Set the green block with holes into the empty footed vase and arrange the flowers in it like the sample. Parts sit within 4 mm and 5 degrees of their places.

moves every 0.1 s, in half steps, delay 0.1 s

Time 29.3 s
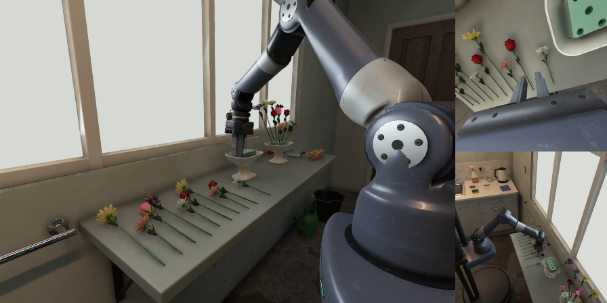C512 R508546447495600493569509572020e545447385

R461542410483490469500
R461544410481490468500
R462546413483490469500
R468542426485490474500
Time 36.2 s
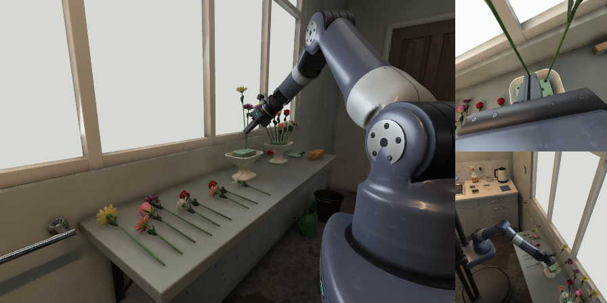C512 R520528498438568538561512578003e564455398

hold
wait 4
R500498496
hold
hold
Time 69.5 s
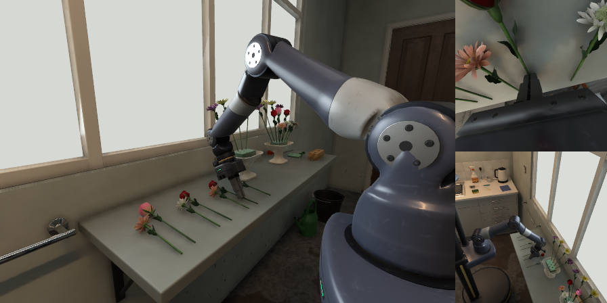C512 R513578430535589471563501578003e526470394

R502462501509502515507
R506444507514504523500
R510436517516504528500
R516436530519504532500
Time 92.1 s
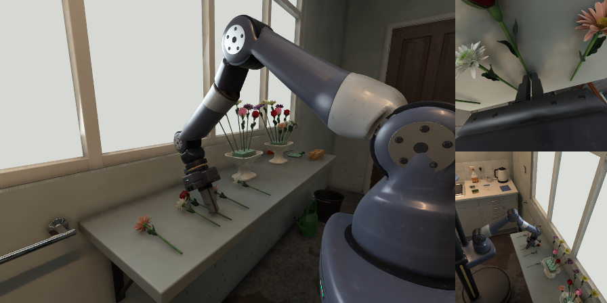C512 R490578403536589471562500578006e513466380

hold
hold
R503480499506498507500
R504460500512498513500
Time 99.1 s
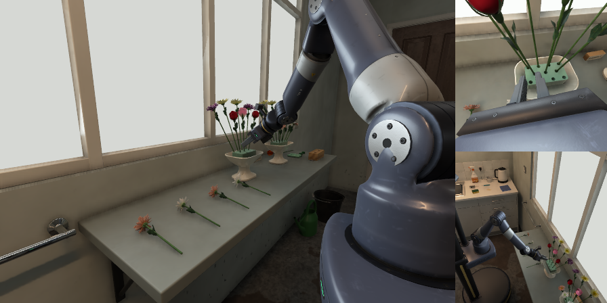C512 R520537475446559560559476577020e561442384

R515498454483502484500
R506500464485502485500
R503502467486502486500
R503504467486502486500
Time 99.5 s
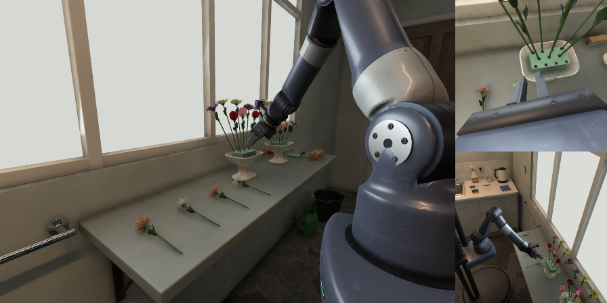C512 R522537466455571553558478579020e561436376

R500502468486502486500
R500504468485504485500
R500506468485504485500
R497508464483502484500
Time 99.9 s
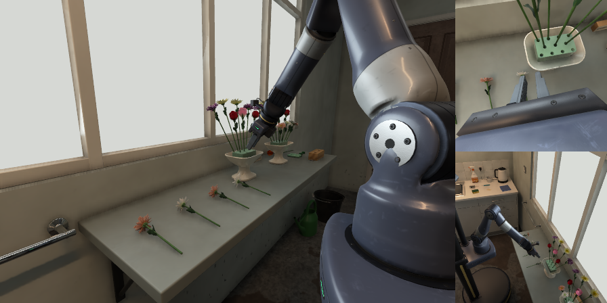C512 R523538459464581546558481579020e559433372

R496510462480502481500
R494514456477504477500
R491518453476506475500
R488520452474504474500
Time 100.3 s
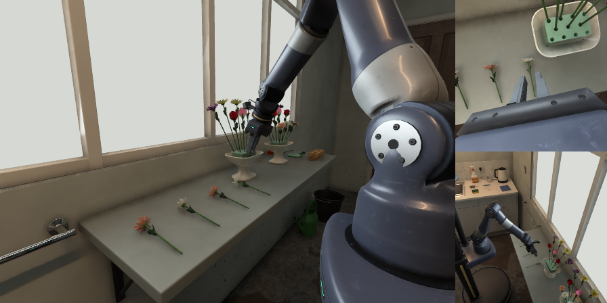C512 R521541450478592533557485581020e556433370

R487522453474504474500
R484526455474506474500
R480528455473506471500
R476528458472504473500
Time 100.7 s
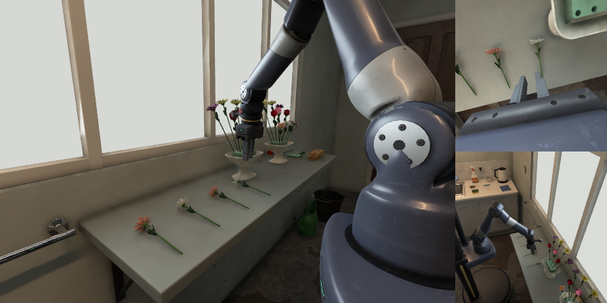C512 R518546440498599514557489581020e549435371

R475530461474504474500
R472534463474504474500
R470534464472504473500
R467536465472504473500
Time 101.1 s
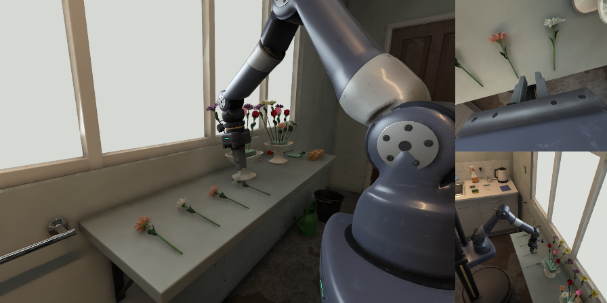C512 R512553431518598494558494581020e539443378

R466536467473504476500
R470532473478504480500
R473528476482504482500
R481520483486502486500
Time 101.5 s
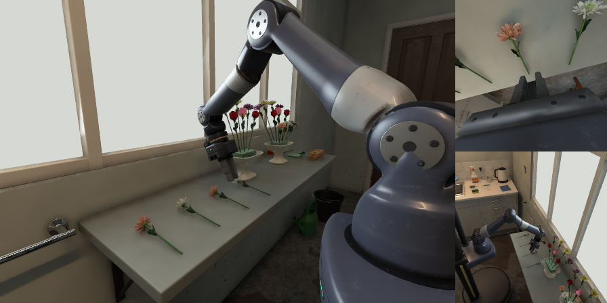C512 R504561425535590475560499580020e527456385

R489512491490502492500
R496504494
hold
hold
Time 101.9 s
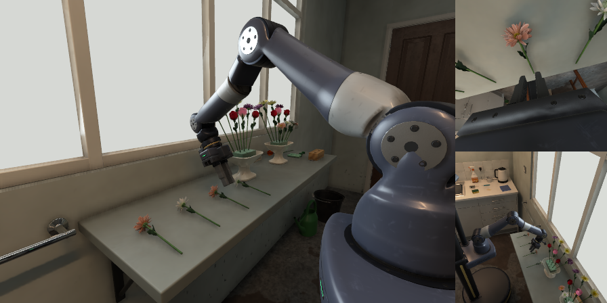C512 R502563423540587470561500579020e522464387

R502500501500500500500
hold
R501498498
hold
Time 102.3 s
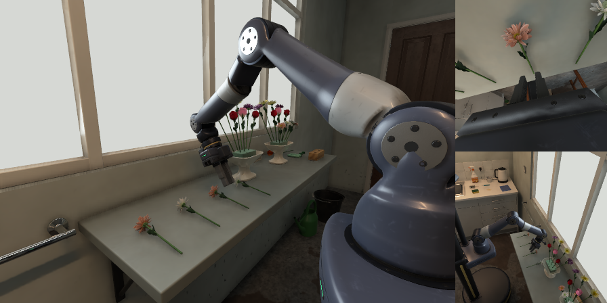C512 R502564423540587470561500579020e522464387

hold
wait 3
R505514498
R509530495
R509542493
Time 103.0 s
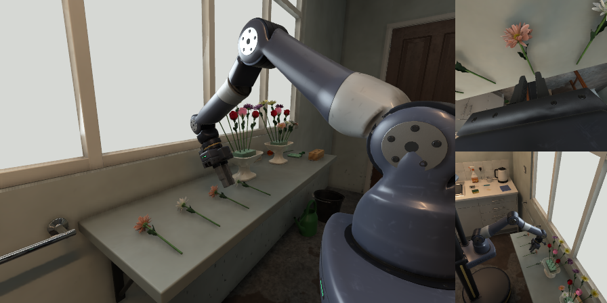C512 R502566423540587470561500579020e522464387

R509544493
R509538495
R507528494500500500497
R505522493
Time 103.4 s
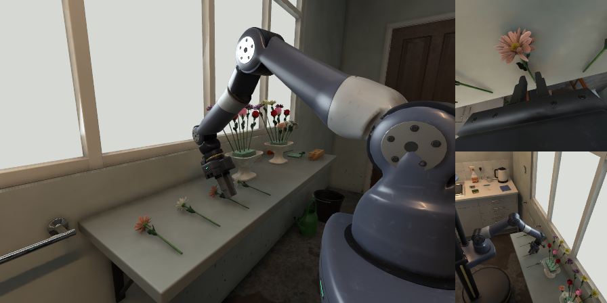C512 R504575422540587469561500579020e521468389

R503516497502500501497
R503508499
R503502499500500500497
hold
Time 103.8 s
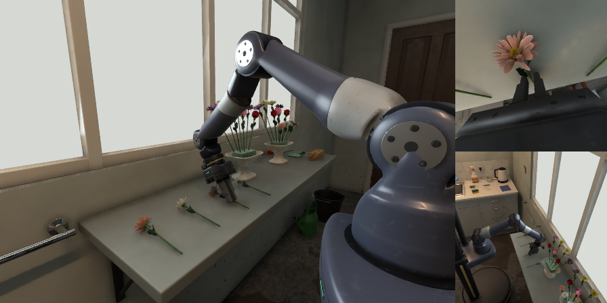C512 R504578421540587470561500579011e520470390

R501498498500500500497
hold
R501498498500500500497
hold
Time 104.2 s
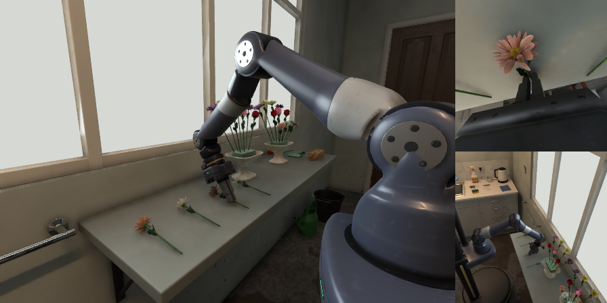C512 R504578421540587470561500579004e520470390

hold
hold
hold
R503498499500500500507
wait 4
R501484498503502508500
R503466499508504516500
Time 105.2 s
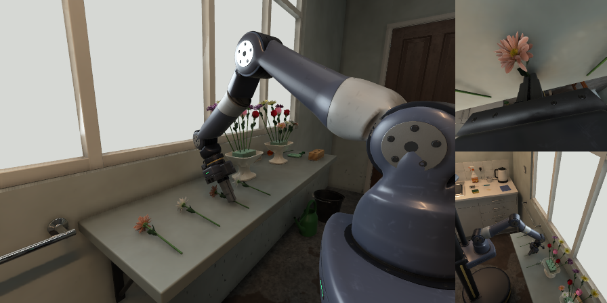C512 R504578421540586470561500579003e520470390

R508448506514504523500
R514440514516506528500
R521442528517506533500
R529450545517506533500
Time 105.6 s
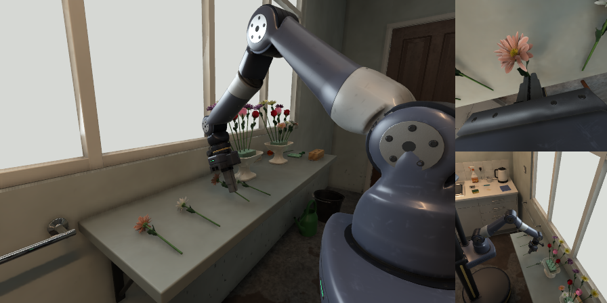C512 R506568423524594477563503577003e528456385

R535460556517506533500
R541466564517506533500
R543468570519508534500
R542468571519508532500
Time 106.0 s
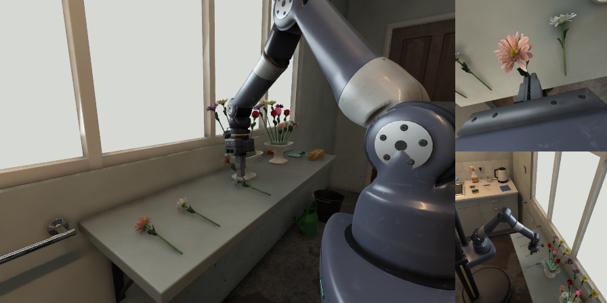C512 R513558434499599489565509575003e543446383

R543468570517506531500
R543466570519506534500
R542464571519508534500
R543464570519508534500
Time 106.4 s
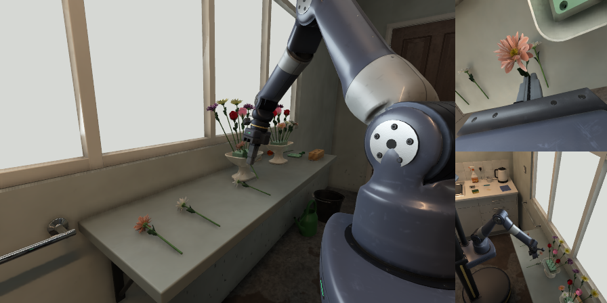C512 R522551450474596503566516573003e555443384

R543464570519506534500
R542464571519506532500
R543464570517506531500
R543462570517506533500
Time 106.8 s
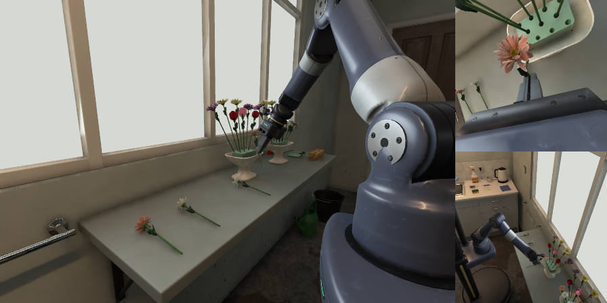C512 R532543466451585518565522573003e566444388

R545460570519508534500
R545462570519508534500
R538464570519506534500
R527466572519506534500
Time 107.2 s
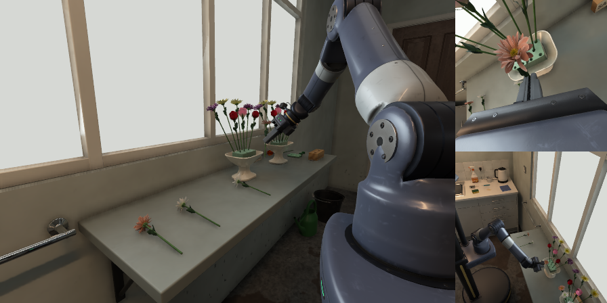C512 R542535482433568531562528573003e576449393

R502474568516508528500
R480486559512506522500
R472496541509504515500
R477500523505502509500
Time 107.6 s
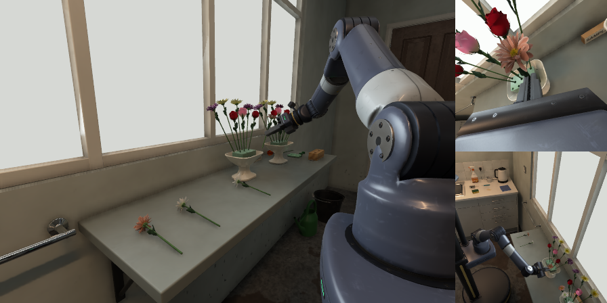C512 R543529497422548541559533574003e580459401

R485498509
hold
hold
R499498497502500501500
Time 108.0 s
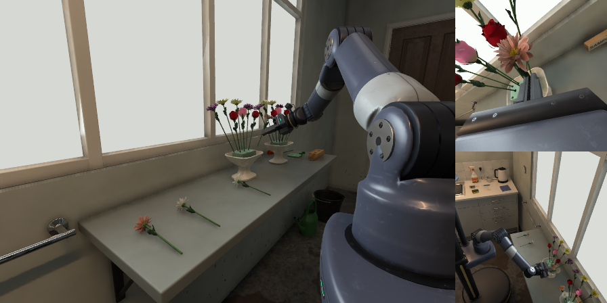C512 R540530500421544542558534574003e579462403

hold
R501500498500500500500
hold
hold
R499498497
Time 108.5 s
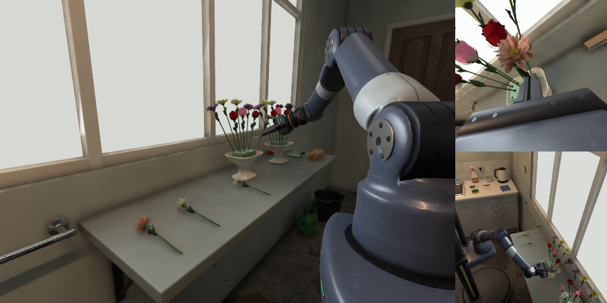C512 R540530500421544543558534574003e579462403

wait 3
R491502490
R481506483
R480510485
R487514490
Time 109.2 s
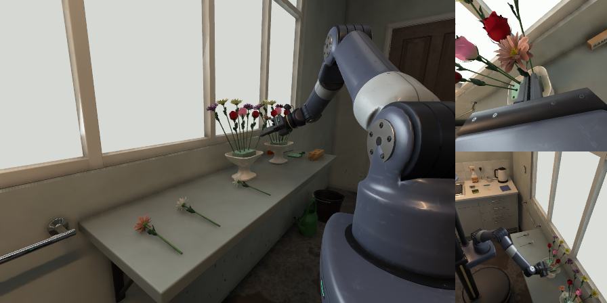C512 R538531499421544543558533574003e578461402

R492520494
R492522494
R490524494
R490526494
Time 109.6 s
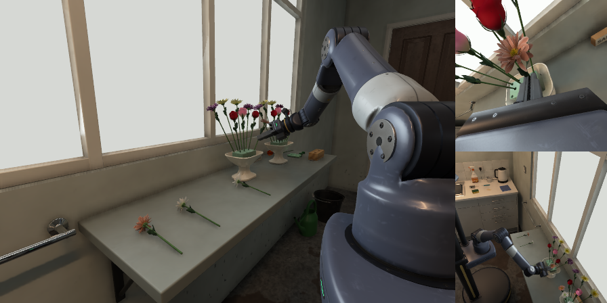C512 R535535498421543543558534574003e577462403

R492526494499500502500
R493520495498500504500
R497508497498500504500
hold
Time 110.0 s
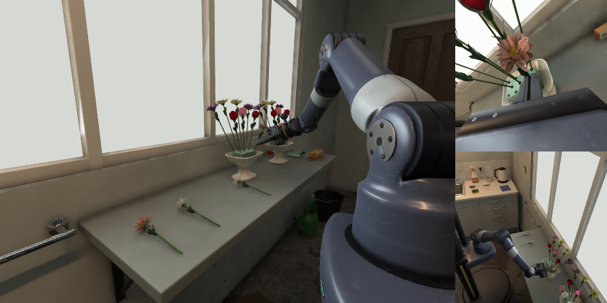C512 R534541497420543542558535574003e576465405

hold
R501498498500500500517
hold
hold
hold
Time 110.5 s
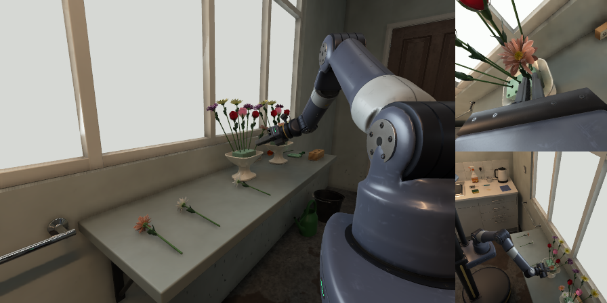C512 R534541497420542542557536574011e576465405

hold
hold
hold
hold
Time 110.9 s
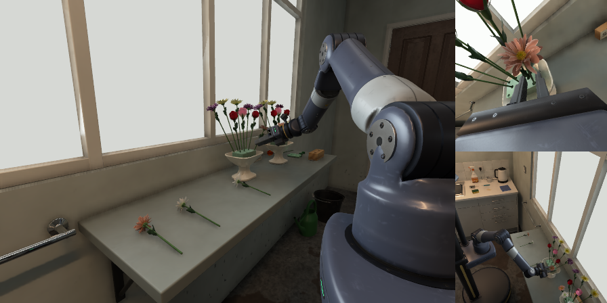C512 R534541497420542542557536574020e576465405

R516494487500500496500
R535490473498500490500
R548490457495500481500
R551496443492500473500
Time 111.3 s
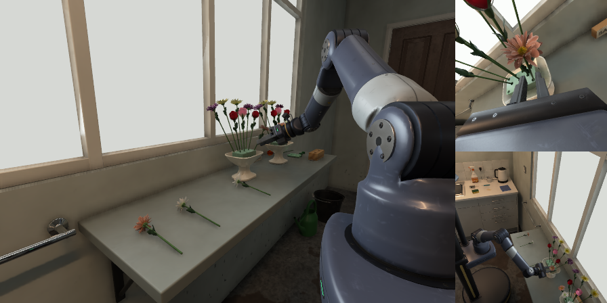C512 R538540494421545542559534573020e578462403

R540504441490500468500
R525514445488500465500
R515520448487498462500
R510520450489498463500
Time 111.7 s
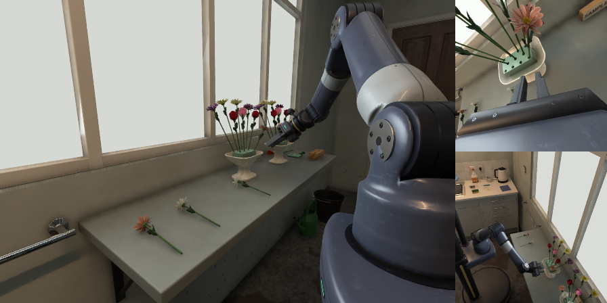C512 R546541483434565538566525571020e578451394

R507520451489500463500
R505520452489500463500
R500520452488498465500
R496522453487498464500
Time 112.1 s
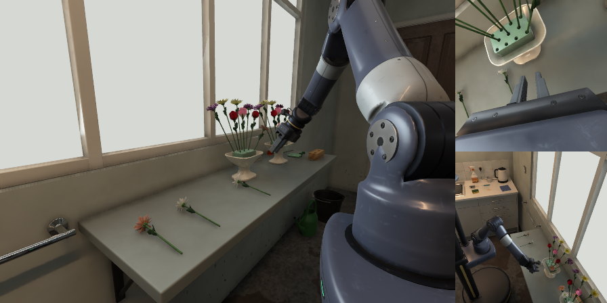C512 R548546472455583532571512570020e573444388

R493522454487500462500
R490522457489500463500
R485522457488498465500
R478524459488498465500
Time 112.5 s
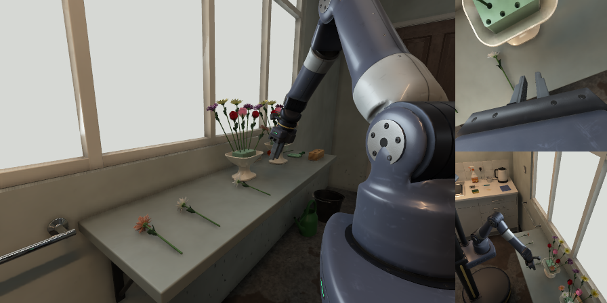C512 R546551462479595524572499570020e565441384

R473524461489500463500
R466524462489500463500
R457524467490500466500
R449524470490500466500
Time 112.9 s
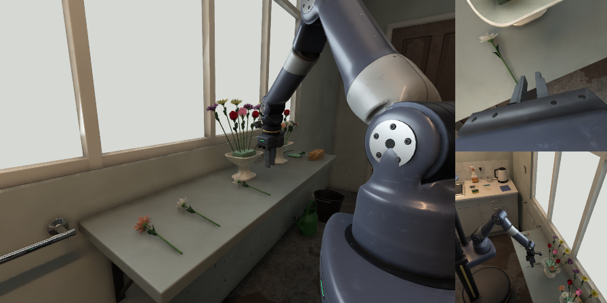C512 R540556454505599515569486571020e554443384

R443524475490500468500
R446522480492500473500
R458516487494500482500
R472510490496500490500
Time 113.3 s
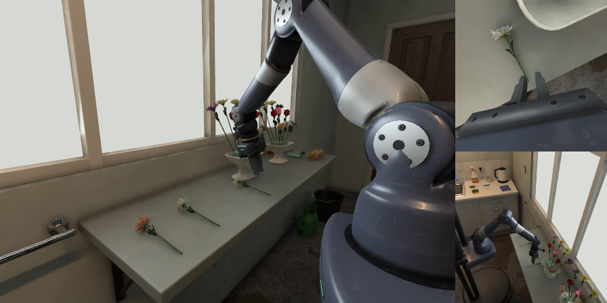C512 R529562448528596508564475572020e541450387

R487504495
hold
hold
hold
